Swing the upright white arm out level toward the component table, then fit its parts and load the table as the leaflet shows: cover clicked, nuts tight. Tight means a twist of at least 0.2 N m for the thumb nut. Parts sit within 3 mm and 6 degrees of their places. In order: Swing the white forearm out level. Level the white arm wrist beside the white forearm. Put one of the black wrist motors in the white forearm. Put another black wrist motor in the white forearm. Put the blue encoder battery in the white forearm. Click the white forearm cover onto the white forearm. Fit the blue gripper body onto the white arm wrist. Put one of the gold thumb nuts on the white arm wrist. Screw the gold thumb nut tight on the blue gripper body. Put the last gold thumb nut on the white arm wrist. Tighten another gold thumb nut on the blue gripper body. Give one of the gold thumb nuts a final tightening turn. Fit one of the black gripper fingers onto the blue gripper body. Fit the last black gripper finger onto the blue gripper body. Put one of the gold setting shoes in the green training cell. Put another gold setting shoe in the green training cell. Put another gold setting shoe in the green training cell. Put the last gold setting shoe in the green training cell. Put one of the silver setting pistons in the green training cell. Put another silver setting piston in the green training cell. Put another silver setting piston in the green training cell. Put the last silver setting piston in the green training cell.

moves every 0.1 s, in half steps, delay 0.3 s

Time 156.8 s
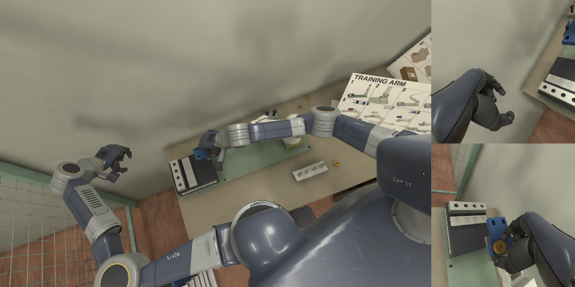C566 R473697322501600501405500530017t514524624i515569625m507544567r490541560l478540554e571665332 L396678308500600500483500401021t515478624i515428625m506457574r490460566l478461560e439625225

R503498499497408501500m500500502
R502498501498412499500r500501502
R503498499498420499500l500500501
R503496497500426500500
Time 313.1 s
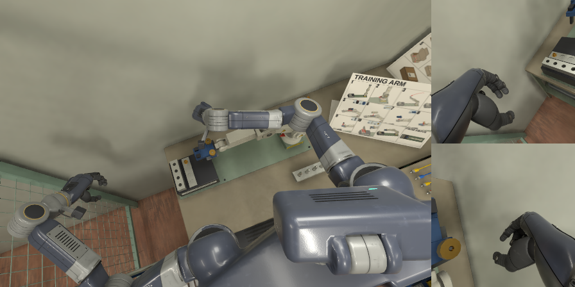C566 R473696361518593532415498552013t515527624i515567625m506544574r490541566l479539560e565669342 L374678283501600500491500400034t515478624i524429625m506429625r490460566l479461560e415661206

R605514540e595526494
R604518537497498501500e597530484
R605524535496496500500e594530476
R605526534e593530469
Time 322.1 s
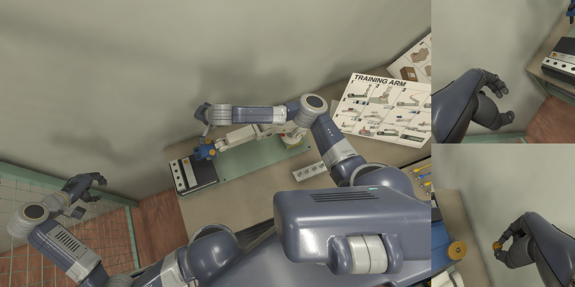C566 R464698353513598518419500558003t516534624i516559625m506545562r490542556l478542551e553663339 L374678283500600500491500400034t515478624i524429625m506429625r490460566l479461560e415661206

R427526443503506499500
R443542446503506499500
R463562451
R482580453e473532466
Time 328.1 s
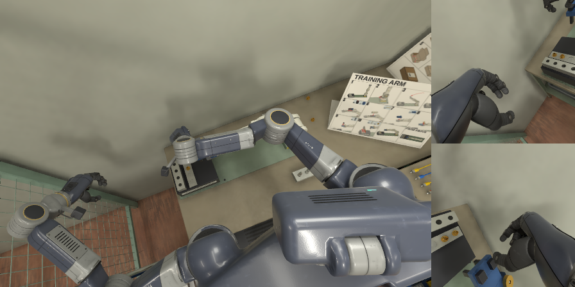C566 R453692332517597518429500570013t515527625i515566626m507544574r490540566l479539560e538659332 L374678283501600500491500400034t515478624i524429625m506429625r490460566l479461560e415661206

R600486542499504497500
R601486543e588506528
R601486543501504498500e594502524
R601486543e595504518
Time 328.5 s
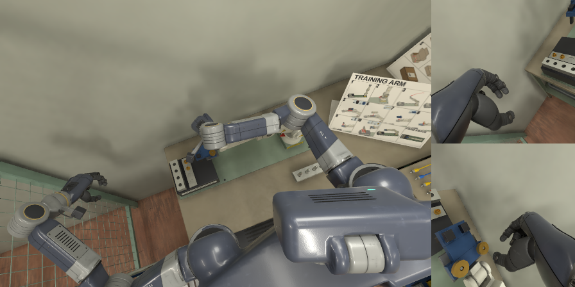C566 R474689342518597519430499572013t515527625i515566626m507544574r490540566l479539560e557660342 L374678283501600500491500400034t515478624i524429625m506429625r490460566l479461560e415661206

R601486543e594506511
R600484542501502498500e592506504
R600484542501504498500e591508497
R600492540e593512488
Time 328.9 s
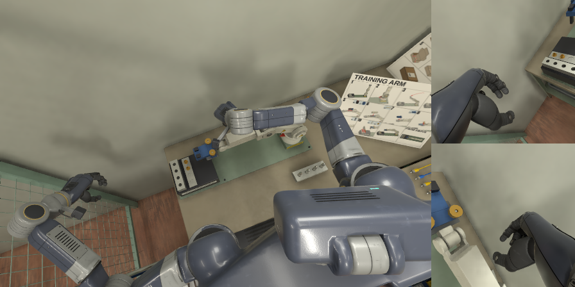C566 R496686351519596518432499573013t515527625i515566626m507544574r490540566l479539560e578661346 L374679283500600500491500400034t515478624i524429625m506429625r490460566l479461560e415661206

R599504539498504499500e591520481
R596522536e591532472
R593538532499504502500e593540462
R592548530
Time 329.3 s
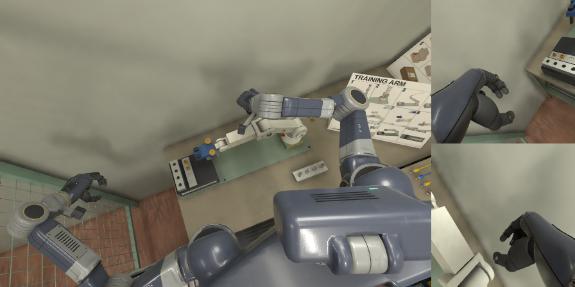C566 R515684360520596519433499574013t515527625i515566626m507544574r490540566l479539560e594663345 L374678283501600500491500400034t515478624i524429625m506429625r490460566l479461560e415661206

R593552528499502502500
R591554527497504501500
R590556529e567546433
R592554530499504502500e563540427
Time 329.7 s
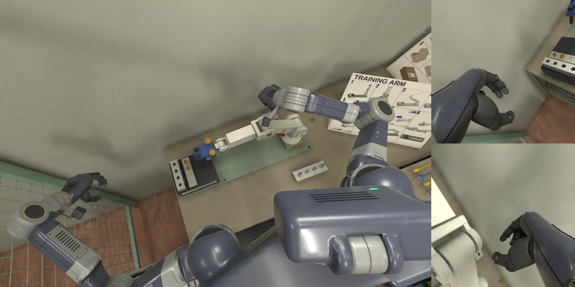C566 R535691367519597517435500576013t515527625i515566626m507544574r490540566l479539560e615672337 L374678283501600500491500400034t515478624i524429625m506429625r490460566l479461560e415661206

R592554530e555538426
R591556527499502502500e543538427
R589556526499504502500e533534429
R585560526498504504500e524532436
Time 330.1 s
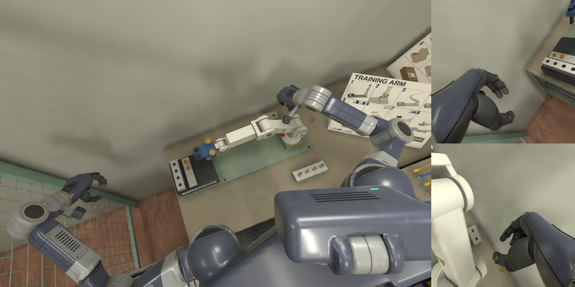C566 R557705375519597515437500578013t515527625i515566626m507544574r490540566l479539560e633684317 L374678283501600500491500400034t515478624i524429625m506429625r490460566l479461560e415661206

R578568526495502507500
R570576524494502508500
R564584524493504510500
R560590522491504511500
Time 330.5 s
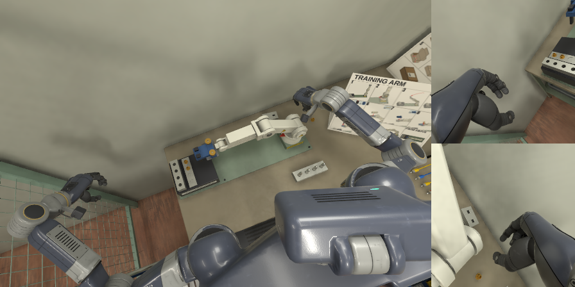C566 R575718381517598513439500579013t515527625i515566626m507544574r490540566l479539560e639692303 L374678283500600500491500400034t515478624i524429625m506429625r490460566l479461560e415661206

R559590520490504513500e493522477
R557588519493504512500e491518485
R555584520493504512500
R546570516493502510500
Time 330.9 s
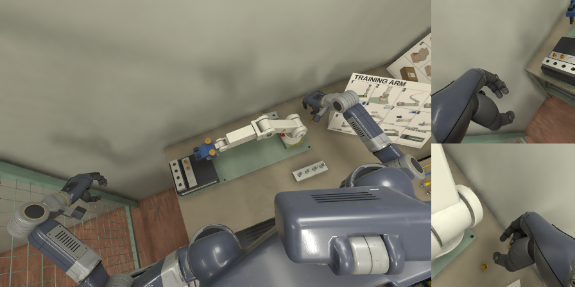C566 R588737386509599506441501580013t515527625i515566626m507544574r490540566l479539560e638699296 L374678283500600500491500400034t515478624i524429625m506429625r490460566l479461560e415661206

R533548510497500507500
R517526505
R508510501
R503500499500502500500
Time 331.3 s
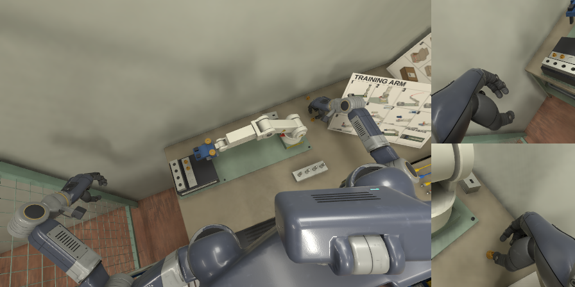C566 R598753390502600501442500582013t515527625i515566626m507544574r490540566l479539560e636701295 L374678283500600500491500400034t515478624i524429625m506429625r490460566l479461560e415661206

hold
hold
R501508498
R500516496
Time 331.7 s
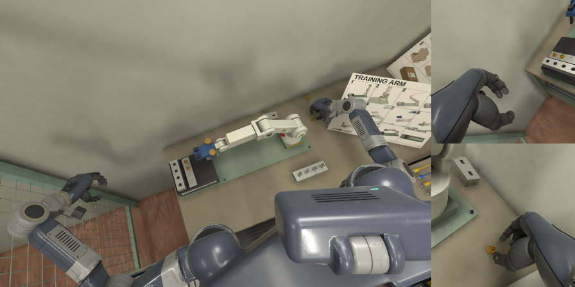C566 R600756390500600500443500582013t515527625i515566626m507544574r490540566l479539560e635702295 L374678283500600500491500400034t515478624i524429625m506429625r490460566l479461560e415661206

R500524496
R501528498
R501524498
R501516498
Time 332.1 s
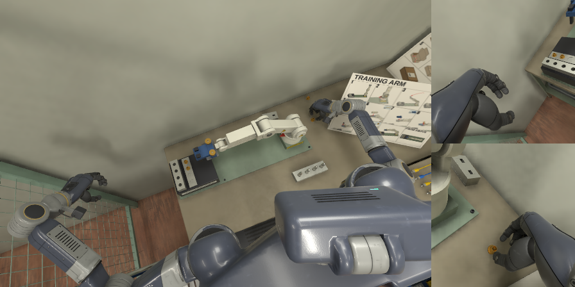C566 R600758390500600500443500582013t515527625i515566626m507544574r490540566l479539560e634703295 L374678283500600500491500400034t515478624i524429625m506429625r490460566l479461560e415661206

R501508498
hold
hold
Rt500505500i500495500
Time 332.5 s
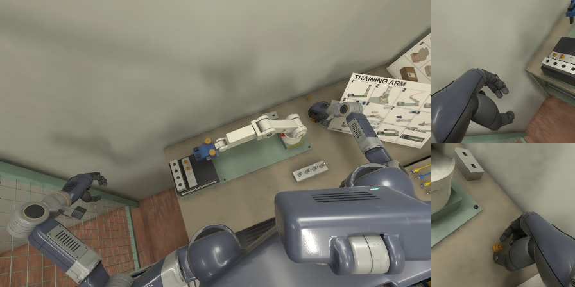C566 R600763390500600500443500582013t515527625i515566626m507544574r490540566l479539560e632705295 L374678283500600500491500400034t515478624i524429625m506429625r490460566l479461560e415661206

Ri500494500
Rt500505500i501494500
Rt500505500i501494500
Rt500505500i501494500
Rt500502499i500497499
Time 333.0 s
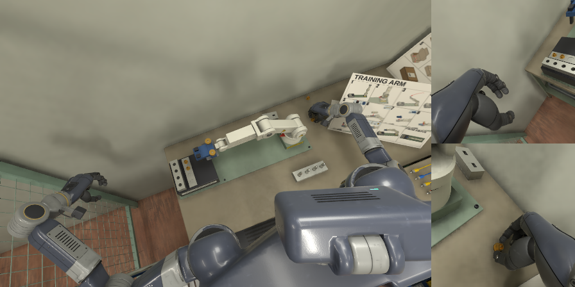C566 R600763390500600500443500582006t515531625i515562626m507544574r490540566l479539560e632705295 L374678283500600500491500400034t515478624i524429625m506429625r490460566l479461560e415661206

Rt500506497i501493497m500500499r500501498l500500499
Rt501511496i502489496m500500497r500500497l500500497
Rt501512496i502489496r500500497l501500497
Rm500500497r500500497
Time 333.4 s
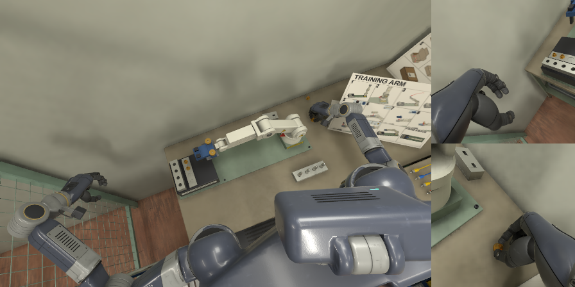C566 R600763390500600500443500582004t515533625i516559626m507544574r490540566l479539560e632705295 L374678283500600500491500400034t515478624i524429625m506429625r490460566l479461560e415661206

Rm500500497r500500497l501501498
Rm500500497r500500497l500500498
Rm500500497r500500497l500500498
Rm500500497r500500497l500500498
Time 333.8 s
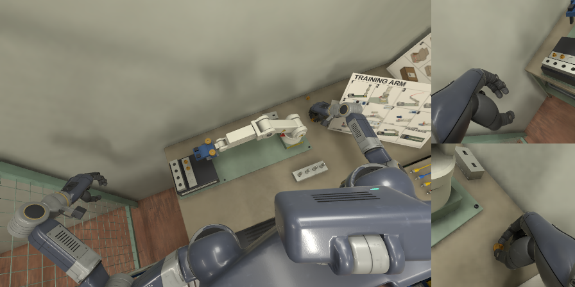C566 R600763390500600500443500582003t515533624i516558625m507544571r490540563l479540557e632705295 L374678283500600500491500400034t515478624i524429625m506429625r490460566l479461560e415661206

hold
R501500498m500500497r500501498l500501498
R498500499
hold
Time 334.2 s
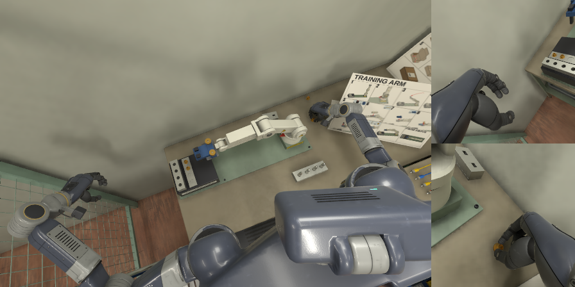C566 R600763390500600500443500582003t515533624i516558625m507544567r490540559l479540554e632705295 L374678283500600500491500400034t515478624i524429625m506429625r490460566l479461560e415661206

Rm500501498r499501499l500501499
hold
hold
R502490496r500501499l500500499e508492501
R498474495
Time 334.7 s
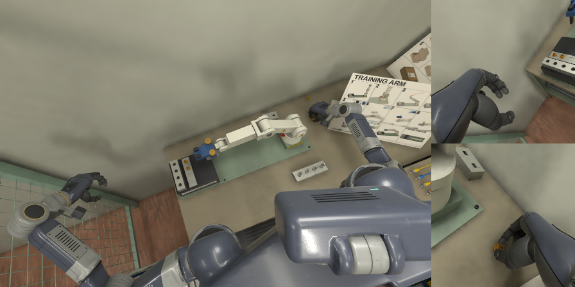C566 R600764390500600500443500582003t515534624i516558625m507545563r490541557l478541552e632705295 L374678283500600500491500400034t515478624i524429625m506429625r490460566l479461560e415661206

R487450490
R473430482500498500500
R463416475
R455410473e519476502
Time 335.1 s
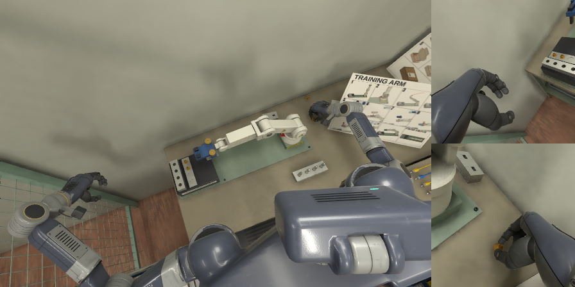C566 R598758389500600500443500582003t515534624i516558625m507545563r490542556l478542551e634704294 L374678283500600500491500400034t515478624i524429625m506429625r490460566l479461560e415661206

R455408473e520470509
R454408471e518470514
R454406471500498500500
R454406471
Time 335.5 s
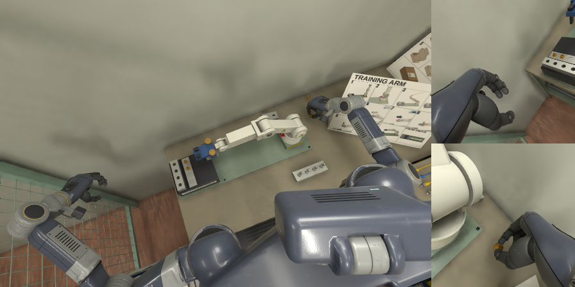C566 R589739384500600500442500582003t515534624i516558625m507545563r490542556l478542551e638699294 L374678283500600500491500400034t515478624i524429625m506429625r490460566l479461560e415661206

R453406473
R451408472e508456541
R451410472e506450546
R448416468t502512497r500501500e498452549
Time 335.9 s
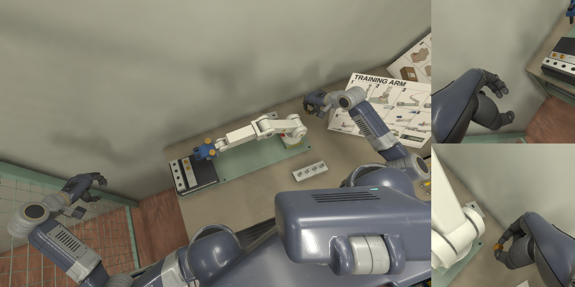C566 R579718378501600501442500581003t515534624i516558625m507545563r490542556l478542551e641692299 L374678283500600500491500400034t515478624i524429625m506429625r490460566l479461560e415661206

R437428465500500500500e489456554
R427440463
R417450461500502500500
R410456460
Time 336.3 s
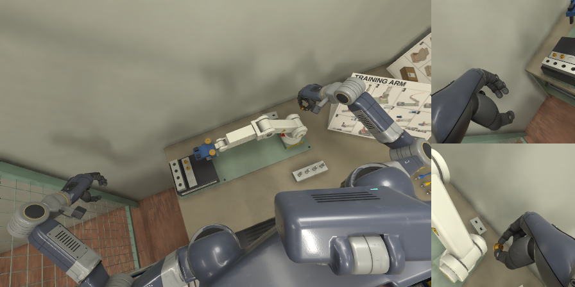C566 R569702372501600501442500581003t516534624i516558625m507545563r490543556l478542551e641684307 L374678283500600500491500400034t515478624i524429625m506429625r490460566l479461560e415661206

R409460460500502500500e445452574
R410460460500504500500e437446573
R411460459500504500500e423446571
R409460458e412450566
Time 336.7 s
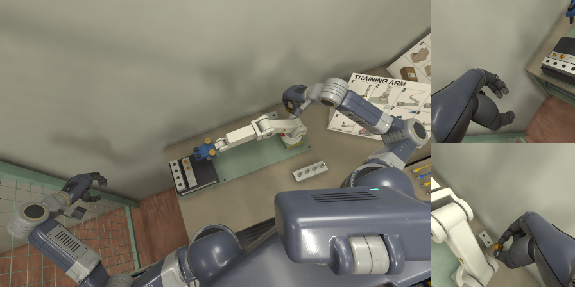C566 R550692364501600501443500582003t516534624i516558625m507545563r490543556l478542551e634676321 L374678283500600500491500400034t515478624i524429625m506429625r490460566l479461560e415661206

R409462460500502500500e404446558
R410464460500504500500
R409476458
R408488455
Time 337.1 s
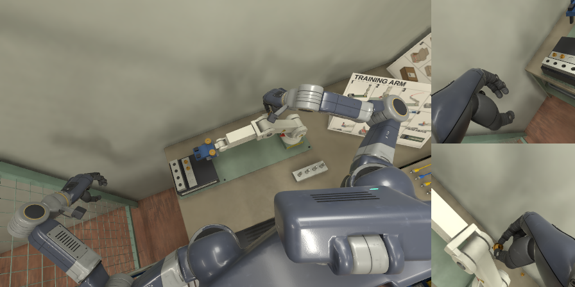C566 R527682354502600501445500583003t516534624i516558625m507545563r490543556l478542551e613661339 L374678283500600500491500400034t515478624i524429625m506429625r490460566l479461560e415661206

R408502455e393476518
R408514457e396480509
R408518457502500501500e394486501
R406518454e394488492
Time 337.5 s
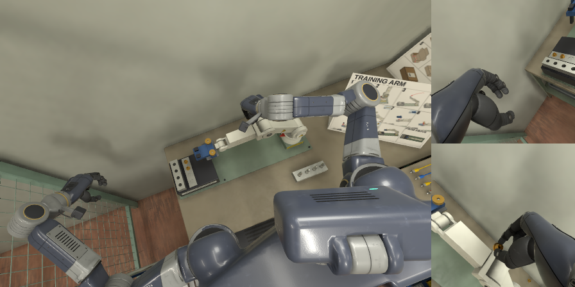C566 R509679346502600501446500584003t516534624i516558625m507545563r490543556l478542551e596655345 L374678283500600500491500400034t515478624i524429625m506429625r490460566l479461560e415661206

R406518454
R408518455500502500500
R406514456
R406518454e406498465
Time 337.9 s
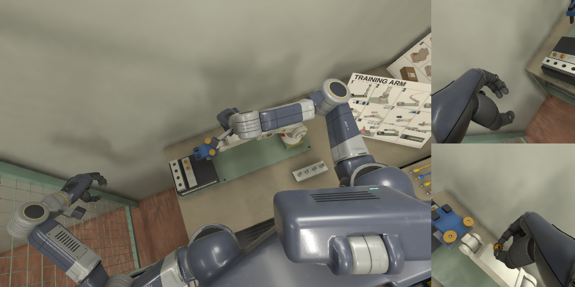C566 R487683336503600501446500584003t516534624i516558625m507545563r490543556l478542551e573651346 L374679283500600500491500400034t515478624i524429625m506429625r490460566l479461560e415661206

R408518455e411494459
R408518455e411496450
R406518454
R408516457
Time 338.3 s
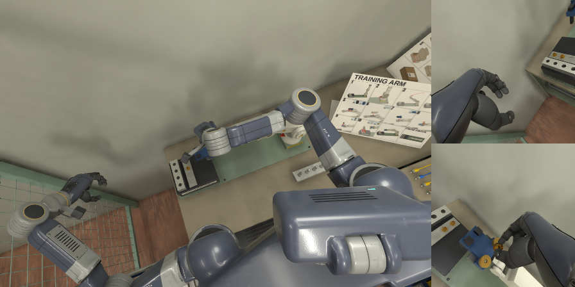C566 R464687325503600501447501585003t516534624i516558625m507545563r490543556l478542551e546651337 L374678283500600500491500400034t515478624i524429625m506429625r490460566l479461560e415660206

R415524460
R428536464
R454558475501498503500e465524460
R481580487501496503500e486536483
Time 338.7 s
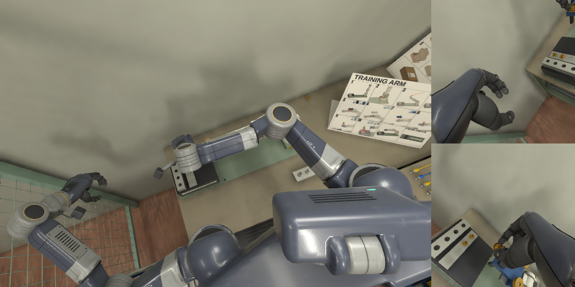C566 R445691317503600501447501585003t516534624i516558625m507545563r490543556l478542551e532651327 L374678283500600500491500400034t515478624i524429625m506429625r490460566l479461560e415661206

R500594496500496504500e505546502
R509604500498496505500e508556506
R513608501498496504500e513558506
R512602499498496504500e510548502
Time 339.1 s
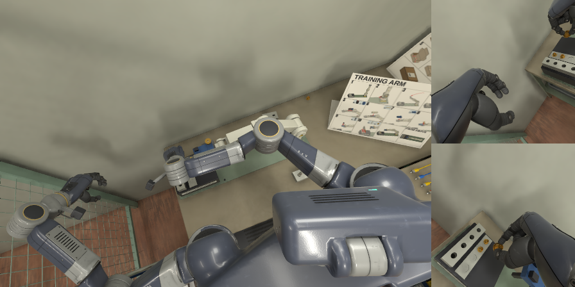C566 R436708312502600502445500584003t516534624i516558625m507545563r490543556l478542551e524659318 L374678283500600500491500400034t515478624i524429625m506429625r490460566l479461560e415660206

R511596496
R507580499499498502500
R506556501
R504534500
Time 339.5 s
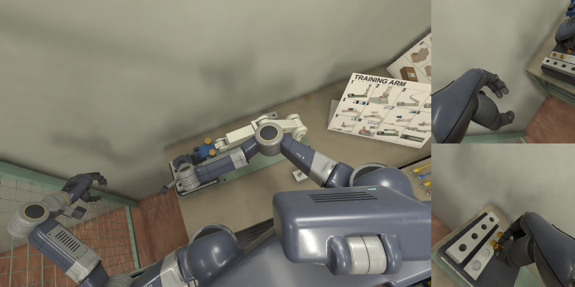C566 R438731312500600500443500582003t516534624i516558625m507545563r490543556l478542551e527671319 L374679283500600500491500400034t515478624i524429625m506429625r490460566l479461560e415661206

R503514499
hold
hold
hold
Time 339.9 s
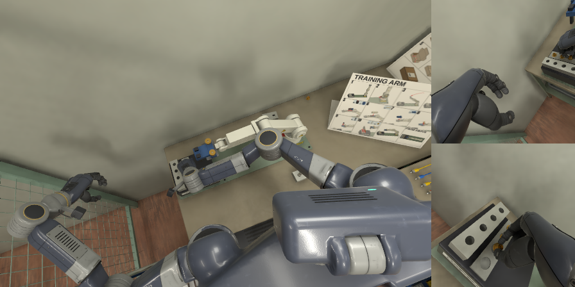C566 R438740312500600500443500582003t516534624i516558625m507545563r490543556l478542551e528675318 L374678283500600500491500400034t515478624i524429625m506429625r490460566l479461560e415661206

hold
hold
R505496498
hold
R503498499
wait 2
R503500499501500498500
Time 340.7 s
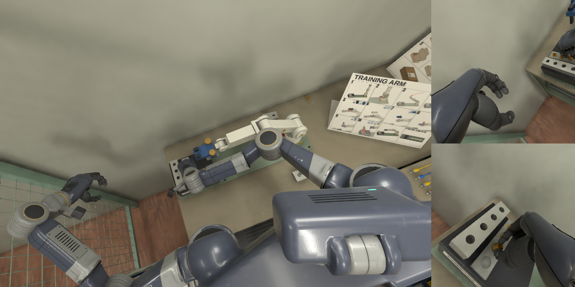C566 R439740312500600500443500582003t516534624i516558625m507545563r490543556l478542551e528675318 L374678283500600500491500400034t515478624i524429625m506429625r490460566l479461560e415661206

R502500501502500495500
R500502500504500495500
R500506500
R502508501
R504506500
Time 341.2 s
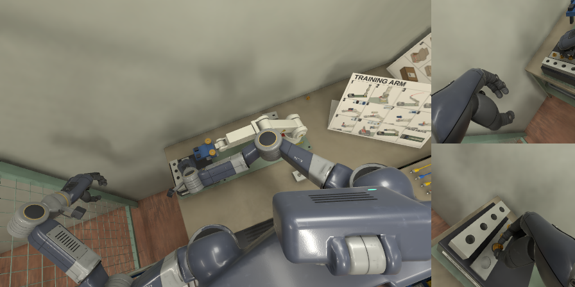C566 R438740312502600501443501582003t516534624i516558625m507545563r490543556l478542551e526675316 L374678283500600500491500400034t515478624i524429625m506429625r490460566l479461560e415661206

R504504500
hold
hold
hold
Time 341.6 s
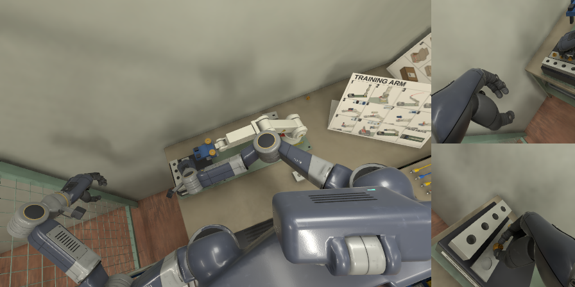C566 R438742313503600502443500582003t516534624i516558625m507545563r490543556l478542551e526676316 L374678283500600500491500400034t515478624i524429625m506429625r490460566l479461560e415661206

Rt500506498i501495498
R503498499t500501500i500499500
Rt500499500i500501500
Rt500497500i499503500
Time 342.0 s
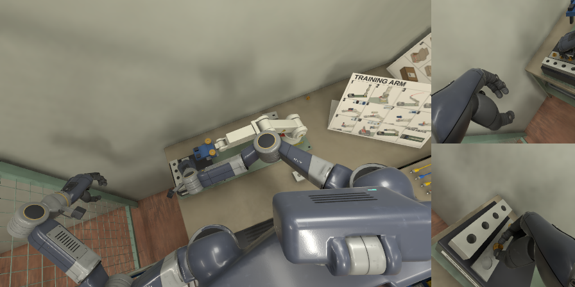C566 R438742313503600502443500582003t516534624i516558625m507545563r490543556l478542551e526676316 L374678283500600500491500400034t515478624i524429625m506429625r490460566l479461560e415661206

Rt500496500i499504500
Rt500495500i500505500m500500502r500499502l500499501
Rt500497500i500504500m500498506r500500504l501497503
Rt499499500m500499504r500499504l501498505
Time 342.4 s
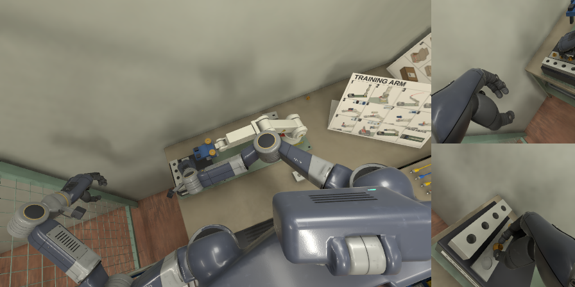C566 R438742313503600502443500582006t516532625i516560626m507545563r490543556l478542551e526676316 L374678283500600500491500400034t515478624i524429625m506429625r490460566l479461560e415661206

Ri499501500m499499506r500497504
Rm499500505r500498504l500500502
R503492499i500501500m500500505r500498503l500500502
R503482499m500500502r500500502 L502496496
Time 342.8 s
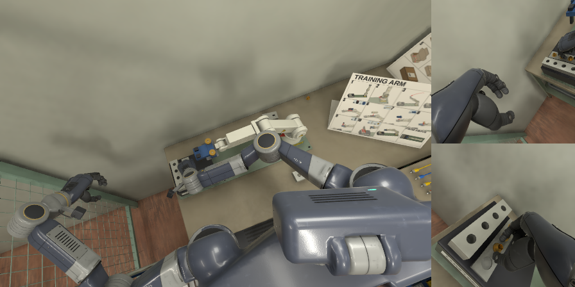C566 R438742313503600502443500582012t516527625i516565626m507544567r490542560l479539555e526676316 L374678283500600500491500400034t515478624i524429625m506429625r490460566l479461560e415661206

R501462503m500500502r500500502l501500502 L500494496
R499438506497502501500m500500502e500468511 L500494496
R497416512496504505500r500500502l500500502e500458515 L502496496499500502500
R493400516495504507500e502454516
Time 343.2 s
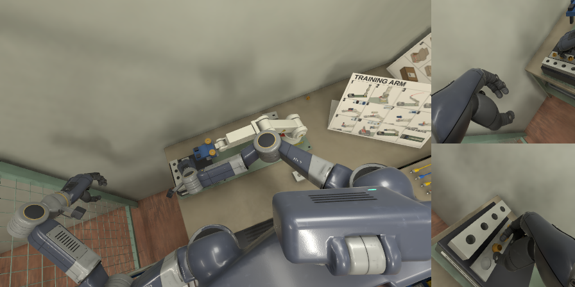C566 R438741313503600502443500582012t515528625i515567626m506543572r490540564l478539557e526675316 L374678282501600500491500400034t515478624i524429625m506429625r490460566l479461560e415661206

R492394518495504507500l500500501e502454514
R491392520496504509500e500454511
R493394521496506509500e504452511
R498396523495506507500
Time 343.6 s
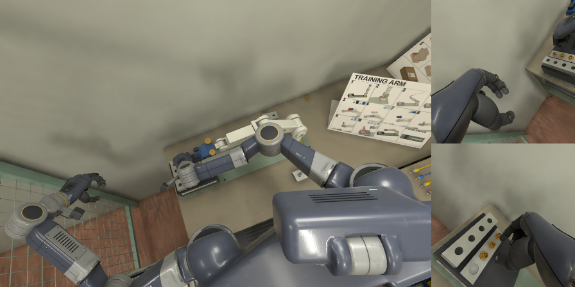C566 R437721316499600499445500583012t515528625i516567626m506543574r490540566l478539559e527665321 L373678282500600500491500400034t515478624i524429625m506429625r490460566l479461560e415660206

R516414529494506508500
R541438536496508509500
R569464546496512509500
R588482552493512510500e583508561
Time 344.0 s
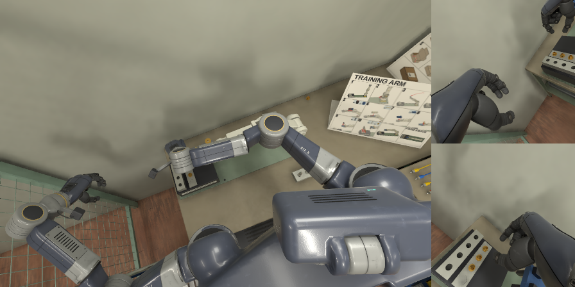C566 R435698321493600496448500586012t515528625i516567626m506543574r490540566l479539559e529656324 L373678282500600500491500400034t515478624i524429625m506429625r490460566l479461560e415660206

R598494554493512510500e596514560
R601498553495512511500e600518551
R601500553496514509500e598518541
R598496554496514509500e604520533
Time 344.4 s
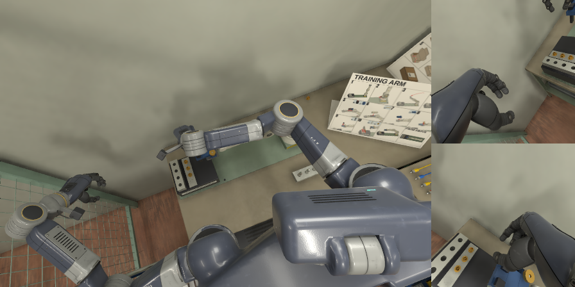C566 R450691331485599492456500590012t515528625i516567626m506543574r490540566l479539559e547656337 L373677282500600500491500400034t515478624i524429625m506429625r490460566l479461560e415660206

R598496554494512508500e601524523
R598494554495512511500e605522514
R601498553495512511500e609528505
R601496553495512511500e607526495
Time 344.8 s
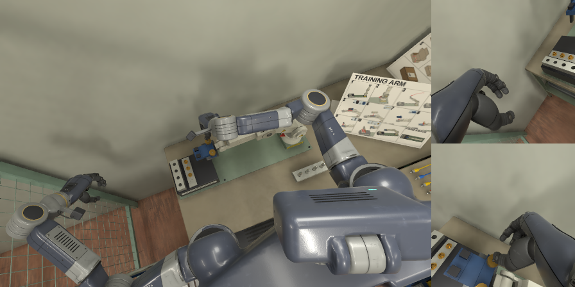C566 R471691343476597492465499594012t515528625i516567626m506543574r490540566l479539559e570661345 L373678282500600500491500400034t515478624i524429625m506429625r490460566l479461560e415660206

R601498553496514509500e604526487
R598496554498514510500e599528478
R598496554498512510500e596528470
R598498554498514510500e595530463
